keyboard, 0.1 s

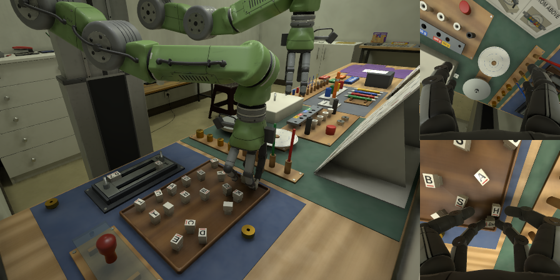R 79 336 464, 0 100 0, 53 0 85, 46, tips 18 -31 131, 18 31 130, -18 16 149, -18 -16 148. L 242 177 698, 0 100 0, -25 0 -97, 126, tips 18 74 147, 18 -74 147, -18 -74 147, -18 74 147. Base. Camera 1172, -1 45 89, 100 3 0

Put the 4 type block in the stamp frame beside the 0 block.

R> a2 r8 w1 e1
